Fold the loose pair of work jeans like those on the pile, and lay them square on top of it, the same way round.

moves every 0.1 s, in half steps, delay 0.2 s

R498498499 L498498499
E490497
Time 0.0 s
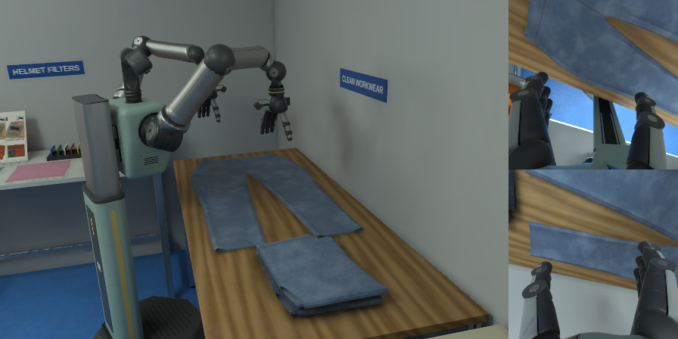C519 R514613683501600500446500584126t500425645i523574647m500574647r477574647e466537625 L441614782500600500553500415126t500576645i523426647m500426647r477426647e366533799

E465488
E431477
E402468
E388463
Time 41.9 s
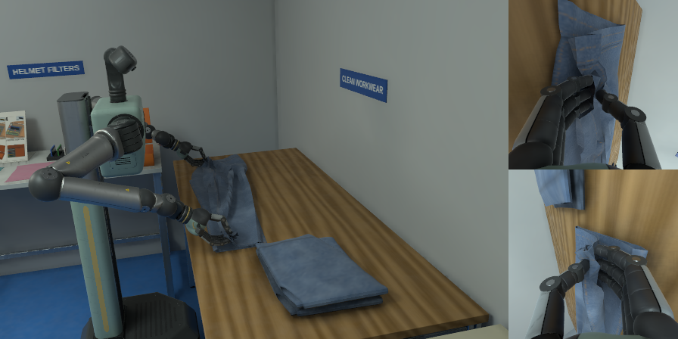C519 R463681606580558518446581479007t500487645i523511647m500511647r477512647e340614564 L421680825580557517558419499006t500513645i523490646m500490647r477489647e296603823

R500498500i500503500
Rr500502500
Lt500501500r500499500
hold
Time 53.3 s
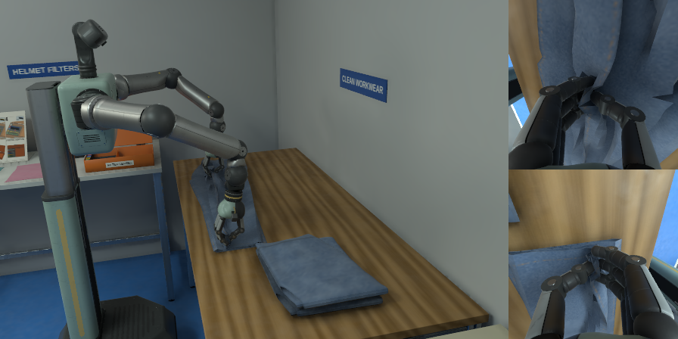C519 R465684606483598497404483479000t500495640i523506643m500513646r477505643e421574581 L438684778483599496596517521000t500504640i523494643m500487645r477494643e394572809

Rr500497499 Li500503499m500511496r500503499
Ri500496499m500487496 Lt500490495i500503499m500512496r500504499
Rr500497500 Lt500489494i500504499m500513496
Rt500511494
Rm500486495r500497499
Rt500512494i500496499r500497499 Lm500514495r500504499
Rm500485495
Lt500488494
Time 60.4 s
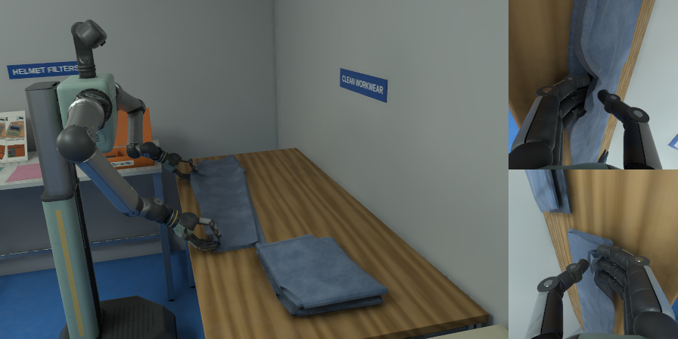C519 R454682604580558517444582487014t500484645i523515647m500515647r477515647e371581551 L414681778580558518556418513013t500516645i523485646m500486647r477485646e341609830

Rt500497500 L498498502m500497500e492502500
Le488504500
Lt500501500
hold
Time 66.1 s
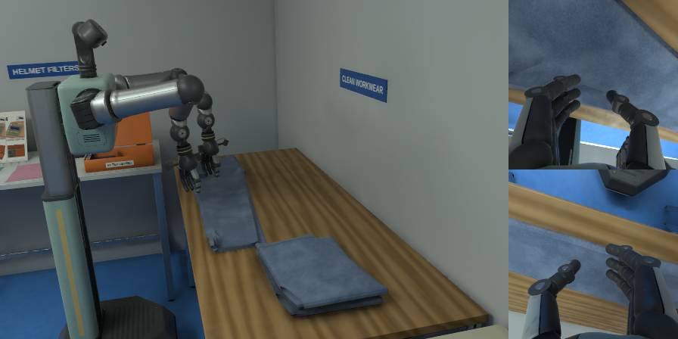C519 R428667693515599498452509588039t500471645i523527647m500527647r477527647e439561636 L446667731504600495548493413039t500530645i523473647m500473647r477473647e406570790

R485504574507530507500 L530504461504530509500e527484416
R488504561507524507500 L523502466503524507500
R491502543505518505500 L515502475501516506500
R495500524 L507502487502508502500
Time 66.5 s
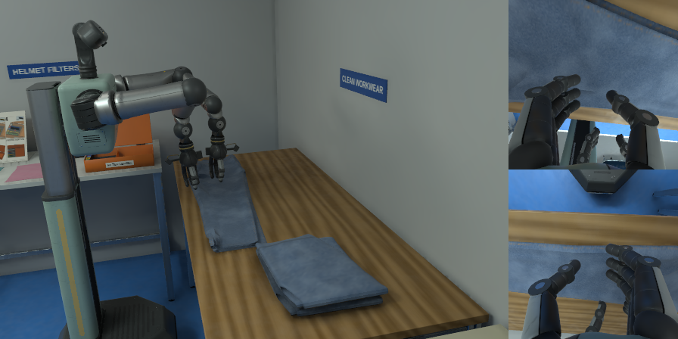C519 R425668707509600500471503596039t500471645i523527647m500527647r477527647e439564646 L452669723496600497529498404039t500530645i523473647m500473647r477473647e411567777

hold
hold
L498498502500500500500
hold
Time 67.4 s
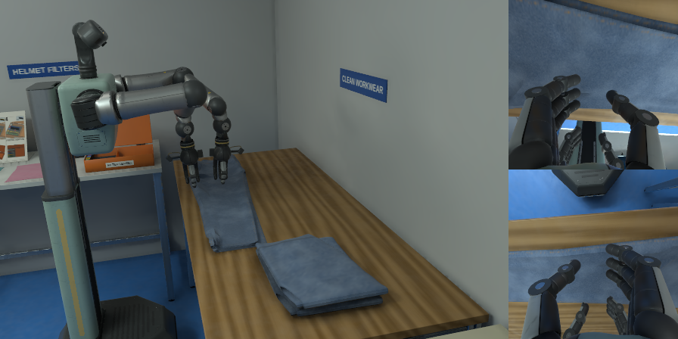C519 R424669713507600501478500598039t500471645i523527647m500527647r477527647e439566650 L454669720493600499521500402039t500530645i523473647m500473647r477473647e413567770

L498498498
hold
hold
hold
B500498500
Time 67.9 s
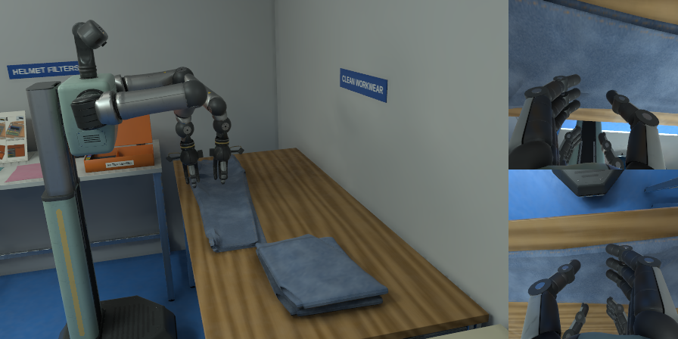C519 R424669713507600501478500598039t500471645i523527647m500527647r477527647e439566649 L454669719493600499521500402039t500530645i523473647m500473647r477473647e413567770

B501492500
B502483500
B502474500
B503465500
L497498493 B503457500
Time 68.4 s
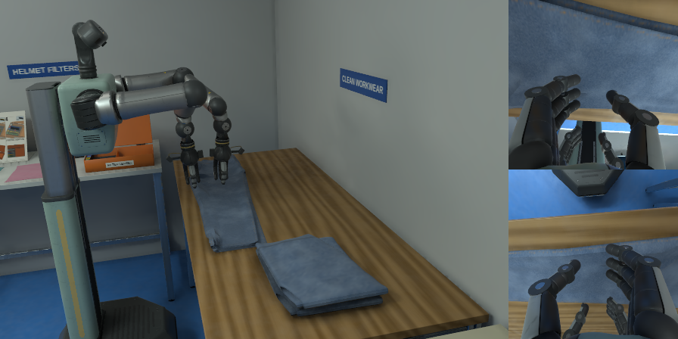C519 R425669709507600501478501598039t500471645i523527647m500527647r477527647e441566643 L455669716493600498521500402039t500530645i523473647m500473647r477473647e415567764

B504451500
B505445501
B505440501
B505435500
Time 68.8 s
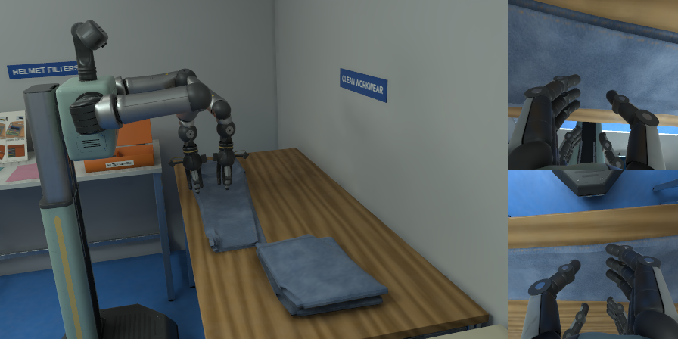C519 R431669690507600501478500598039t500471645i523527647m500527647r477527647e447566623 L461669696493600499521500402039t500530645i523473647m500473647r477473647e421567744

B506434500
B506432500
B506430500
B505431500
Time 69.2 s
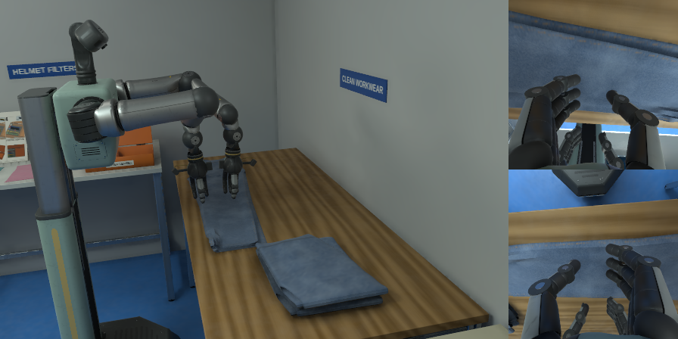C519 R438669666507600501478500598039t500471645i523527647m500527647r477527647e453566603 L468669673493600499522500402039t500530645i523473647m500473647r477473647e427567724

B505434501
B505436501
B506440500
B505445500
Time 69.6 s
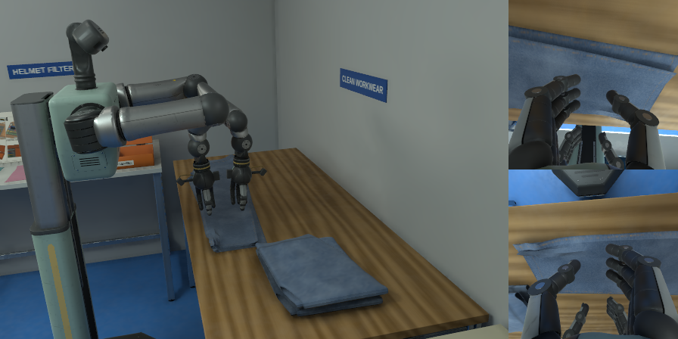C519 R447669637507600502478500598039t500471645i523527647m500527647r477527647e462566574 L477669644493600499522500402039t500530645i523473647m500473647r477473647e436567695

B504451500
B503458500
B503466500
B502475500
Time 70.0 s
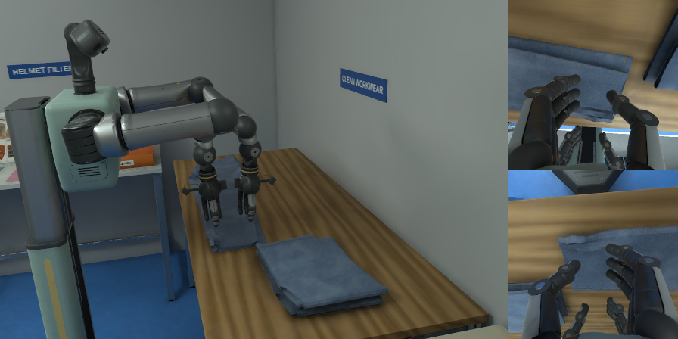C519 R455669614507600502478500598039t500471645i523527647m500527647r477527647e469566550 L484669620493600499522500402039t500530645i523473647m500473647r477473647e443567671

B501483500
B501492500
hold
hold
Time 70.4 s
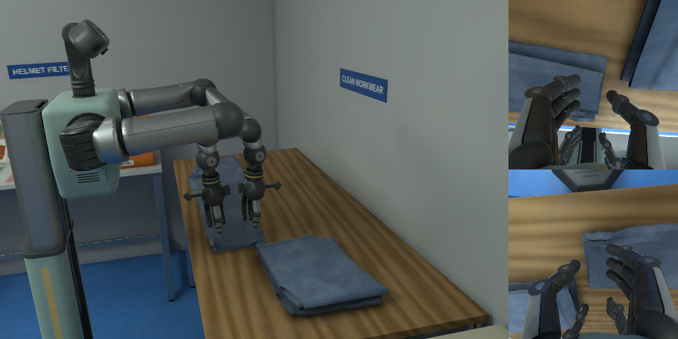C519 R458669602507600502478500598039t500471645i523527647m500527647r477527647e473566539 L488669608493600499522500402039t500530645i523473647m500473647r477473647e446567660

hold
hold
hold
R498504498502500500500 L498504498502500500500
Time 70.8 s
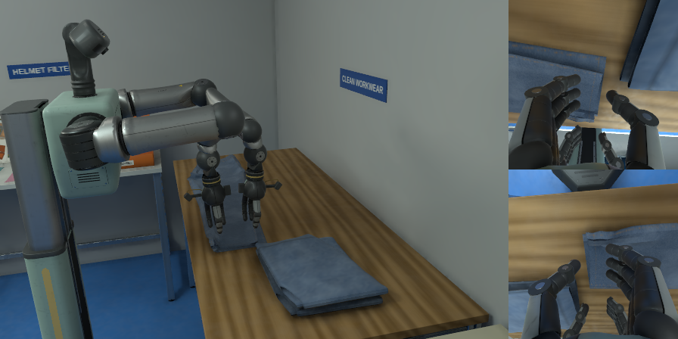C519 R458669603507600501478500598039t500471645i523527647m500527647r477527647e473566539 L488669609493600498522500402039t500530645i523473647m500473647r477473647e447567660

R498512498504500501500t500499500r500501500 L498512500504500501500i500499500m500499500r500499500
R498520498506500501500i500501500m500501500 L496520497506500499500
R499526496506500501500 L497524495506500499500t500501500
R497528495505500503500 L497526495506500499500i500499500
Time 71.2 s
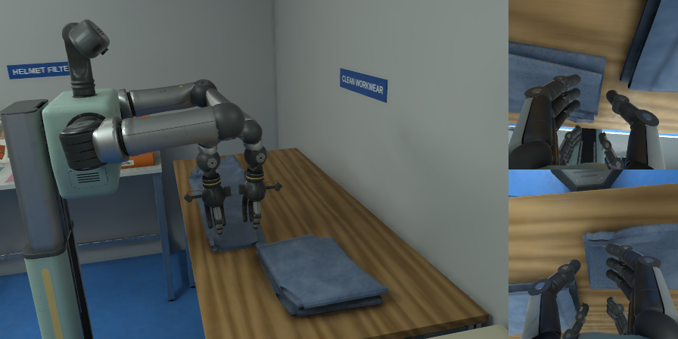C519 R458670602506600503478499598039t500471645i523527647m500527647r477527647e473567538 L488670609493600500522502402039t500530645i523472647m500473647r477472647e447568658

R497528495507502504500 L498528498508502500500m500499500r500499500
R499528496508502502500t500499500i500501500m500501500r500501500 L497528495508502502500
R499528496508500502500 L497528495508500502500t500501500i500499500
R498528498508500502500t500498500m500501500 L497528495506500499500m500499500
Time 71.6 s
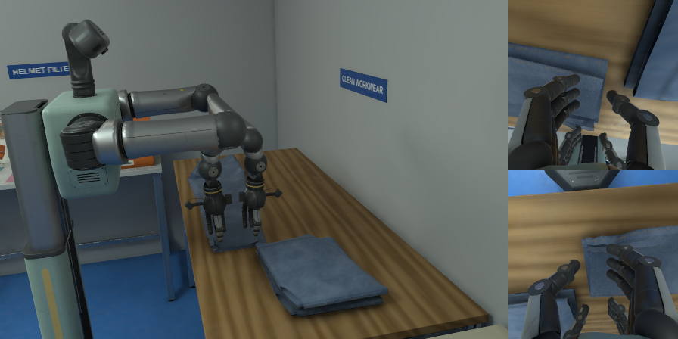C519 R458677602504600507479494597040t500470645i523528647m500528647r477528647e474573534 L488677608493600505521507403041t500530645i523471647m500472647r477472647e448571653

R496526497508500502500 L496526497506500499500
R496522497506500501500 L498520500506500499500
R498514498504500501500 L498514498
R498506498 L496508499502500500500
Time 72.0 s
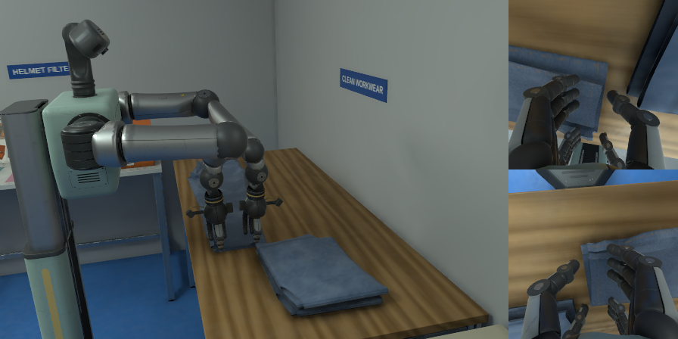C519 R458683601503599513479488597042t500469645i523529647m500529647r477529647e474578529 L487683607492599510521512403042t500531645i523471647m500471647r477471647e449575647

hold
R498500502
hold
hold
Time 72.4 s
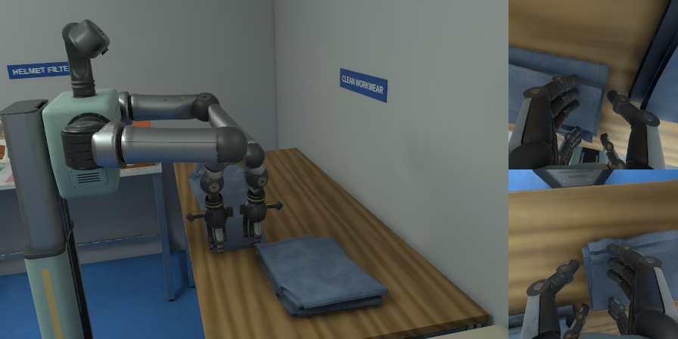C519 R458685600502599515479486597043t500469645i523529647m500529647r477529647e474580527 L487685607492599513521514403043t500531645i523471647m500471647r477471647e449577644

hold
R498498502
R497498504 L498498502
hold
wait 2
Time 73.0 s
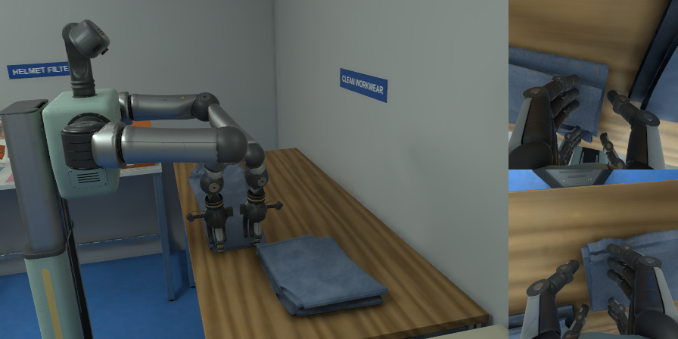C519 R458685601502599515479486597043t500469645i523529647m500529647r477529647e474580528 L487685607492599513521514403043t500531645i523471647m500471647r477471647e449577644

hold
R498500500 L498502502
R498502502 L498504502
R500504502 L498504502
R500504502 L498504502
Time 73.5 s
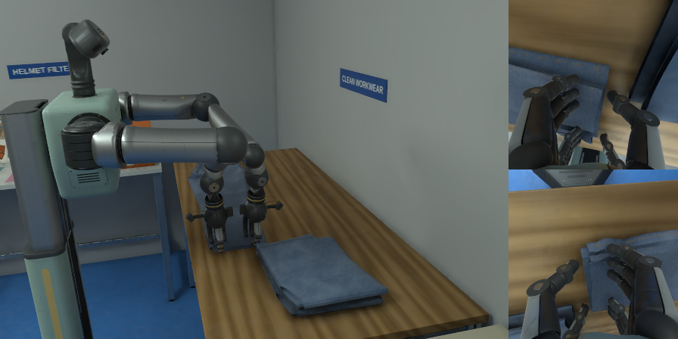C519 R458685601502599515479486597043t500469645i523529647m500529647r477529647e474580528 L487686607492599513521514403043t500531645i523471647m500471647r477471647e449577645

R498504500 L498504502
L496504501
R498502502
R498504502 L496504501
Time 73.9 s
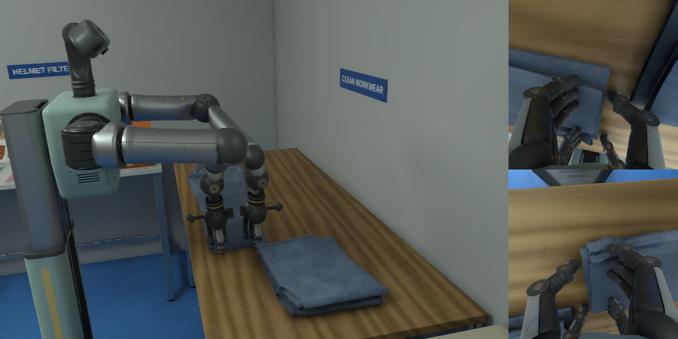C519 R458686601502599515479486597043t500469645i523529647m500529647r477529647e474581528 L487687607492599513521514403043t500531645i523471647m500471647r477471647e449578644

hold
L498504502t500501500
hold
Rt500500499 Lt500502500
hold
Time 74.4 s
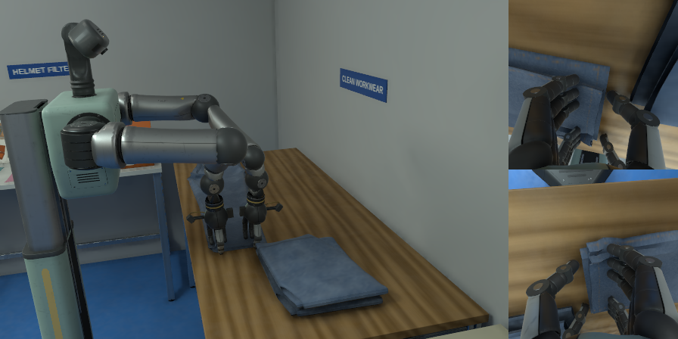C519 R458687601503599514479487597043t500469645i523529647m500529647r477529647e474581528 L487687607492599512521514403042t500530645i523471647m500470647r477471647e449578645

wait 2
Lt500503501
Rt500500501
hold
R498502502500500500500 L498502502500500500500t500503501
R498504502496500501500 L498504502496500499500
Ri500499499m500499499r500499499 L497504504t500500501i500501500m500501500r500501500
R497502504t500503499i500497499m500497499r500497499 L497502505498500500500t500496499i500503499m500503499r500503499
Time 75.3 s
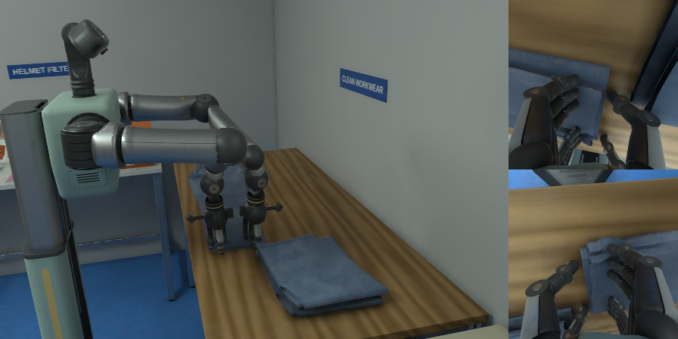C519 R458687601503599514479487597043t500469645i523529647m500529647r477529647e474581529 L487687607492599511521513403042t500530645i523471647m500470647r477471647e449578645

R497502505t500507499i500495499m500496499r500495499 L497502505t500492498i500505499m500505499r500505499
R497502505t500512497i500493499m500494499r500493499 L497502505t500487497i500507499m500507499r500507499
R497500505t500515496i500492498m500492498r500492498 L497502505t500487497i500507499m500508499r500508499
R497500504t500516495i500491498m500491498r500491498 L495500505t500486496i500508499m500509498r500509498
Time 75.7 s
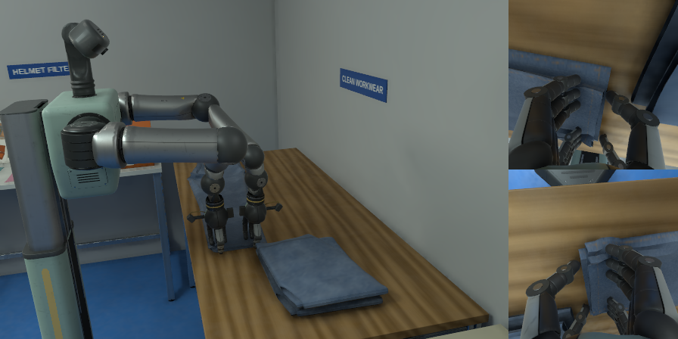C519 R458687602502599512479489597035t500473644i523525646m500526646r477525646e474581531 L487688608492599510521511403033t500525643i523475646m500474646r477475646e449578648

R497502504t500513496i500492498m500491498r500491498 L495500505502500500500t500488497i500508499m500509498r500509498
R497502504t500507499m500494500 L497502504t500493499m500507499r500506499
R497502505t500504500i500495500m500495500r500495500 L497502504m500506500r500504500
R497502505502502500500t500501501 L497502505t500499501
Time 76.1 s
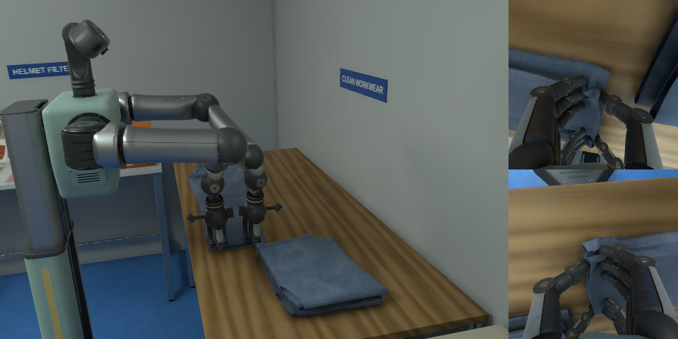C519 R458687603502599512479488597014t500486640i523517644m500518644r477517644e474582531 L487688609492599511521512403017t500514641i523482645m500480645r477483645e449578648

R497502505 L497502505r500502500
R497502504t500500501i500499501m500498501 L497502505i500501501
R497502505t500502501i500499501r500499501 L497504505502500500500t500497499i500502500m500505499r500502500
R497502505502500500500 L499504506t500496499
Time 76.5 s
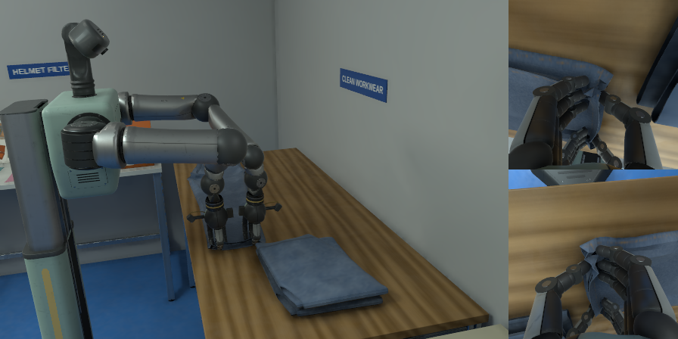C519 R458688604502599513480487597010t500487641i523513644m500514644r477513644e474582531 L487688610492599511521512403015t500514642i523485645m500482646r477486645e449578648

R497504505504500501500t500506499i500497500m500497500r500497500 L496502507504500501500t500492497i500504499m500507498r500504499
Rm500497500r500497500 L496502507t500491497
R497502504502500500500t500507497i500496499m500496499r500496499 L499502506504500499500t500487495i500506499m500509498r500506499
R497502505504500501500t500506498m500496500 L498504508t500487495i500505499m500509498r500506499
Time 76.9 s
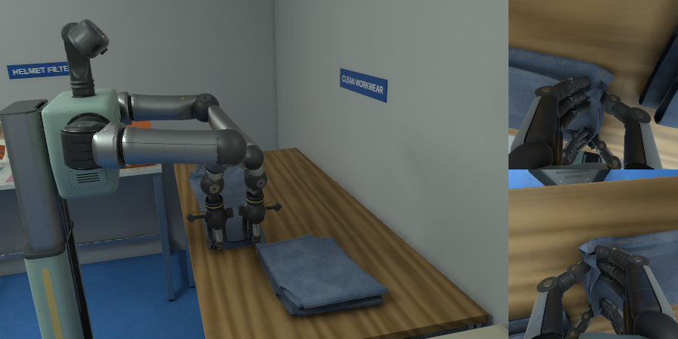C519 R458688604502599515480486597006t500488642i523510645m500512645r477511645e474582531 L486688610492599513521514403012t500513642i523487645m500484645r477488644e449578647

Rt500509497i500496499m500494499r500495499 L498504508502500500500t500486494i500505499m500510498r500506499
R495504503502498500500 L498502508502500500500t500486493i500505498m500511497r500506498
R495504505502498500500t500512494i500495498m500491497r500494498 L499502506504500501500t500486494r500506498
R495502505504500501500t500512495i500495499r500494498 L499504506i500504499m500512497
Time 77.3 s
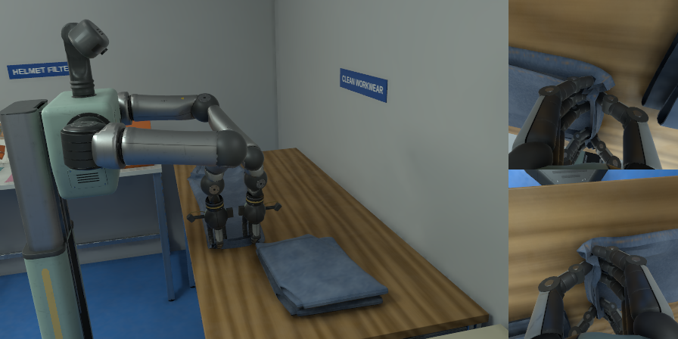C519 R457687605502598518480483596003t500491641i523507644m500512645r477507644e474583530 L486688611492599515520516403007t500510641i523492644m500485645r477492644e449578646

R495502505t500513494i500495499m500489497r500494498 L499502506504500501500r500505499
R495504505502500500500i500496499 L498500508t500488494i500502500m500513496
R495504503502500502500m500488496r500494498 L498502508502500498500i500502500r500505499
Ri500497499m500487495r500494498 Lt500488494m500514495r500505498
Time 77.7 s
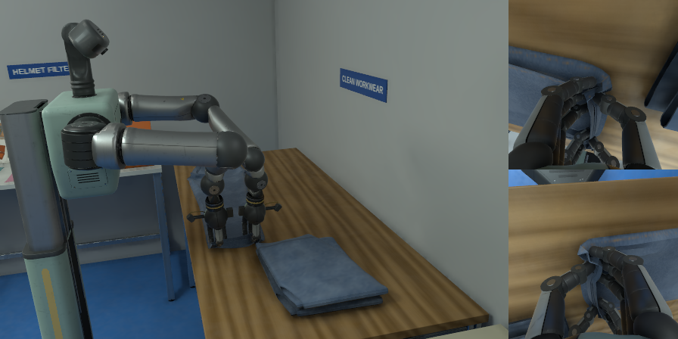C519 R457687606501598520480481596000t500495640i523503643m500513646r477506644e474583529 L486688612491598517520519404005t500507641i523496643m500485646r477494644e449578645

Rt500510496
Lr500505498
Rm500486495 Lt500488494
Rt500510495i500498499r500493497
hold
Ri500497499 Li500501499
Lt500487494i500501500
hold
Rm500485495
R496498501 L499496506m500515495r500505498
R495488505498500500500t500510495 L498486508498500500500i500501499
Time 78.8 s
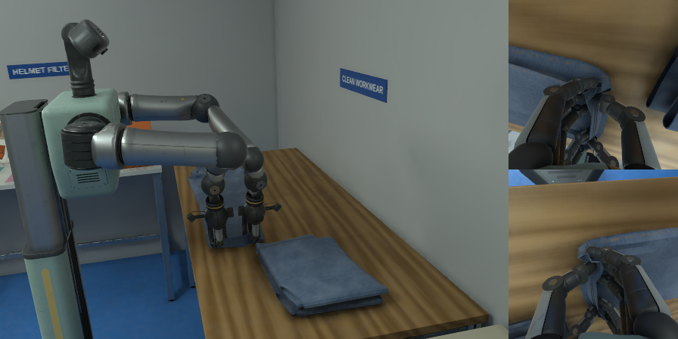C519 R457687606501598521480480596000t500496640i523500642m500514647r477505644e474584528 L486688612491598518520520404004t500506641i523498643m500485646r477495644e449578645

R494476511496500499500 L498472512496498499500r500505498
R493458515494500499500 L496456518494498499500t500488494i500502499m500515495r500505498
R492448519493500496500m500485494 L494446521494500499500i500501500
R494446521493500496500t500511494 L493444525495500497500
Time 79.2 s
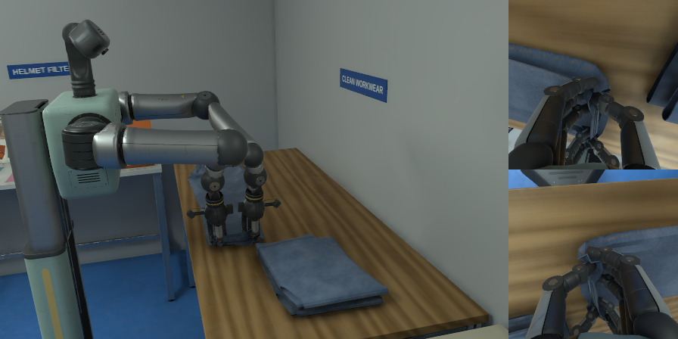C519 R457684608501598519480482596000t500496640i523499642m500513647r477504644e474582530 L486684614491598516520518404000t500504641i523499642m500486646r477496644e449576647

R493444525494498499500 L493442525494498499500r500505499
R493444525492500498500r500494498 L494442527492498498500i500501500e488452540
R492446527492500498500 L494442527492500498500m500516494r500505498e483444541
R492444531492500498500 L494440531492500498500t500488494e480452545
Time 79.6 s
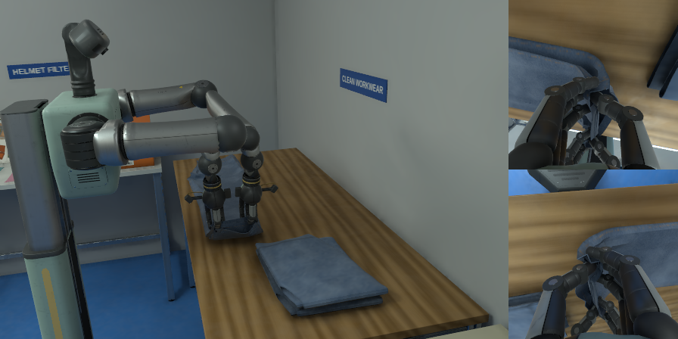C519 R456672612502599514479487597000t500496640i523499642m500513647r477504644e474575536 L484672619492599512521513403000t500504641i523499642m500486647r477497644e447568658

R492444531492500498500i500499500e484444550 L491440533492498498500i500501500r500505498
R491442533492500498500e476430554 L493440533490498498500t500487493
R488442536490500498500r500494497e469428559 L493438535490500498500
R490440539490500498500t500512494m500484494e465434558 L490436539492500498500i500501500m500517494r500505498
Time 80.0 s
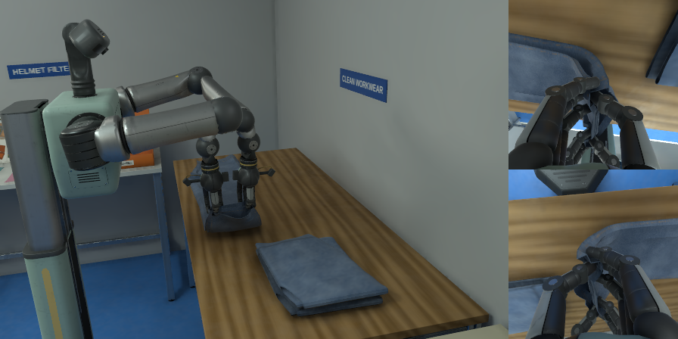C519 R455660619504600508479493597000t500496640i523499642m500513647r477503644e471564546 L483660625494600506521507403000t500504641i523500642m500486647r477498644e443557668

R491448535492500498500e470450545 L491444535494500499500
R493458525e477470532 L494456527494500499500
R495474515498500500500i500499500 L497472516r500505498
L499486504
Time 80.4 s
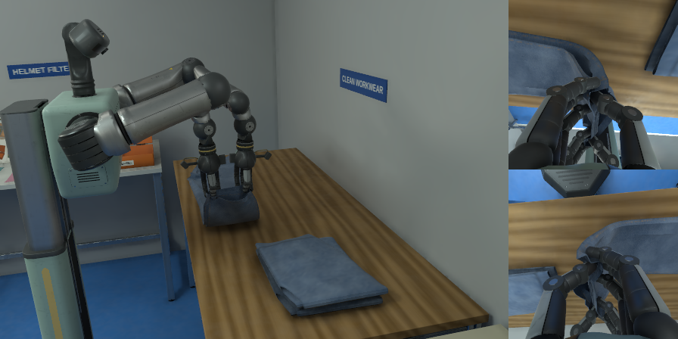C519 R453648627505600502479499598000t500496641i523499642m500514648r477503644e464550558 L481648633495600500521501402000t500504641i523501642m500486647r477498644e436550680

L500494498t500487493
hold
R496498497i500499499r500493497 Li500501500
hold
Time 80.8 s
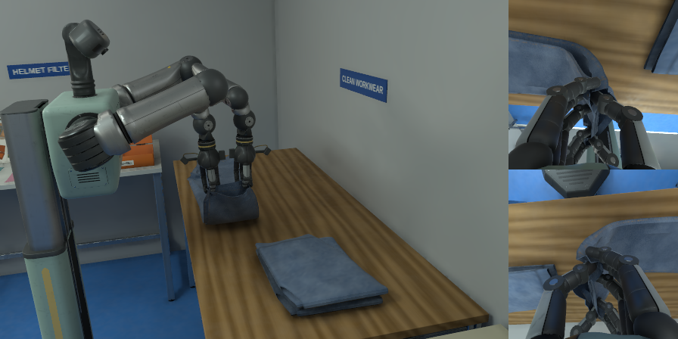C519 R453646628505600501479500598000t500496641i523498642m500514648r477503644e462548560 L481646635495600499521500402000t500504642i523501642m500486648r477498644e433549682

B500503500
Lr500506498 B500509500
B500518500
Lt500486492m500518494r500506497 B500528500
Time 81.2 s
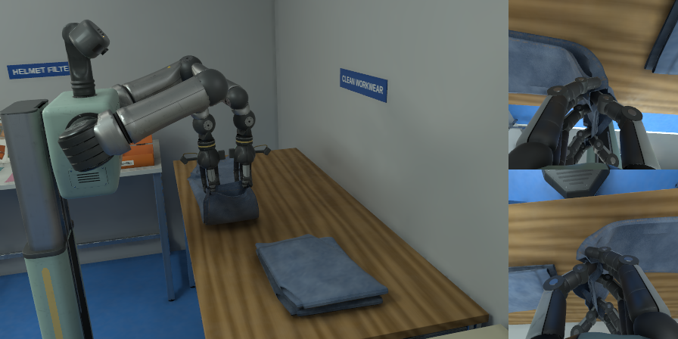C519 R453646629505600501479500598000t500496641i523497642m500514648r477503644e462548560 L481646635495600499521500402000t500504642i523502642m500486648r477498644e433549683

B500537500
B500545500
Li500501500 B500551500
Rr500494497 B501557500
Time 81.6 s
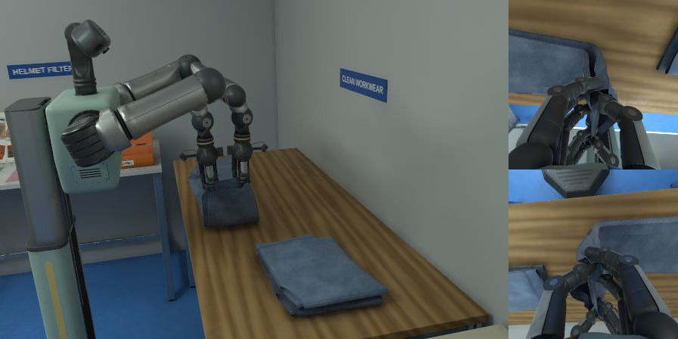C519 R450646641505600501479500598000t500496641i523497642m500514648r477502644e460548571 L478646648495600500521501402000t500504642i523502642m500487648r477499644e431548694

B501561500
B500564500
B500565500
Lr500506497 B500564500
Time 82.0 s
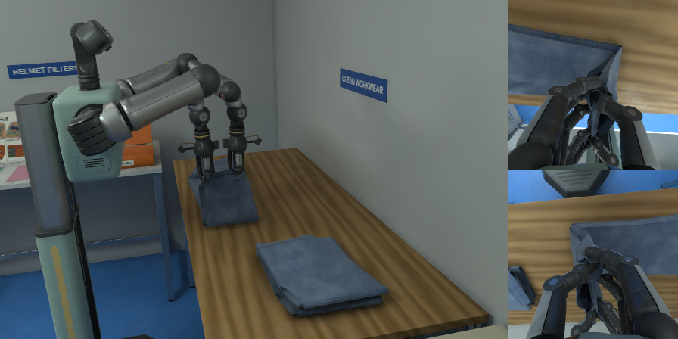C519 R445646666505600501479500598000t500496641i523497642m500514648r477503644e455548595 L473646673495600499521500402000t500504642i523503642m500487648r477499644e426548717

B500562500
B500560501
B501555500
B501550500
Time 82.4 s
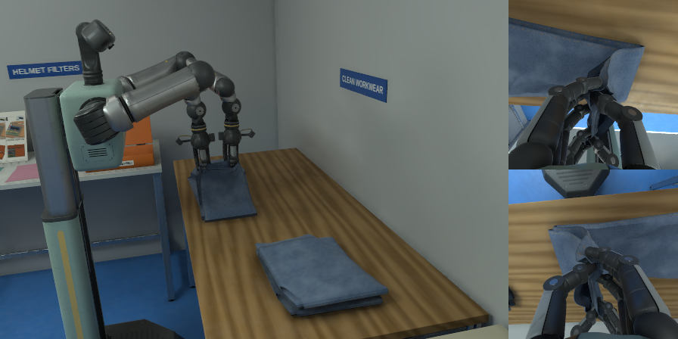C519 R438646694505600501479500598000t500496641i523497642m500514648r477503644e449548623 L467646701495600499521500402000t500504642i523503642m500487648r477499644e420549745

B500543500
B500535500
B500527500
B500517500
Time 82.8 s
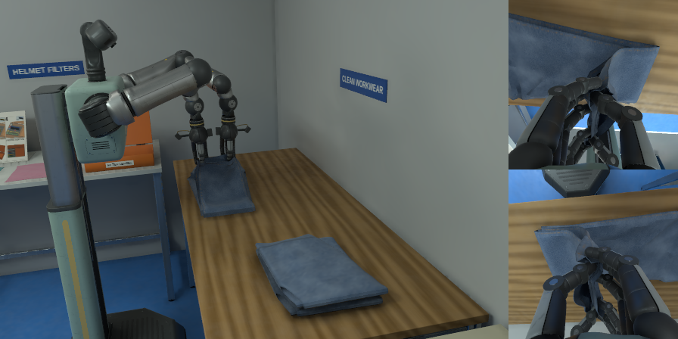C519 R434646715505600501479500598000t500496641i523497642m500514648r477503644e444548644 L463646721495600499521500402000t500504642i523503642m500487648r477499644e415548766

B500507500
hold
hold
hold
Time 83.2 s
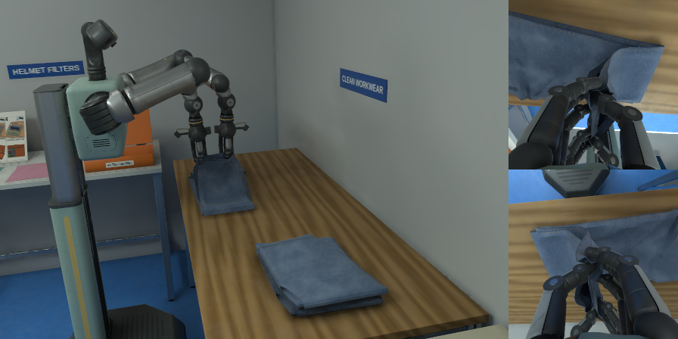C519 R433646721505600501479500598000t500496641i523497642m500514648r477503644e443548652 L461646727495600499521500402000t500504642i523503642m500487648r477499644e414548774

hold
hold
hold
hold
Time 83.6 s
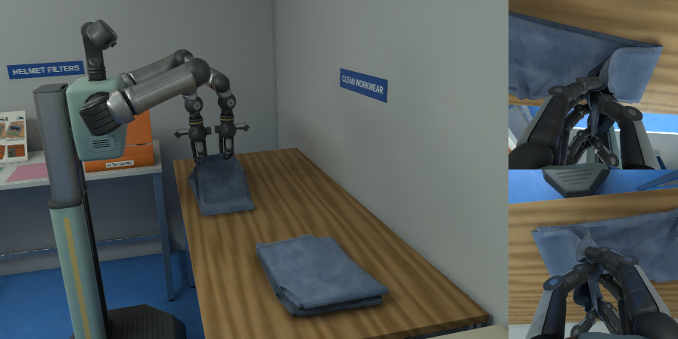C519 R433646720505600501479500598000t500496641i523497642m500514648r477503644e443548652 L461646726495600499521500402000t500504642i523503642m500487648r477499644e414549774

hold
hold
R499498496 L499498496
R499498496 L499498496 B500502500
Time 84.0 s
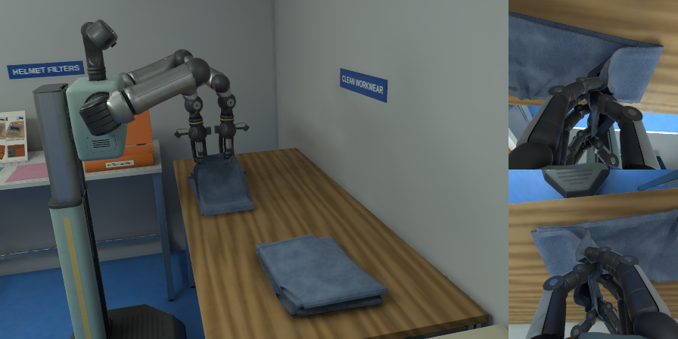C519 R433646721505600501479500598000t500496641i523497642m500514648r477503644e443548652 L461646727495600499521500402000t500504642i523503642m500487648r477499644e414549775

R500498492 L500498492 B500503500
R498498489 L500498490m500518493 B500505500
R499498485 L500498488 B500506500
R501498484 L501498484 B500507500
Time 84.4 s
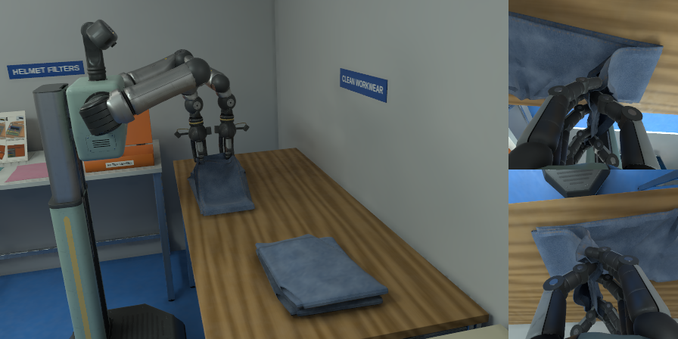C519 R433646720505600501479500598000t500496641i523497642m500514648r477502644e443548652 L461646726495600499521500402000t500504642i523503642m500487648r477499644e414549775

R502500482 L502498482 B500508500
R501500478 L502498480 B500509500
R501498476 L503498478 B500511500
R503498476 L503498474 B500512500
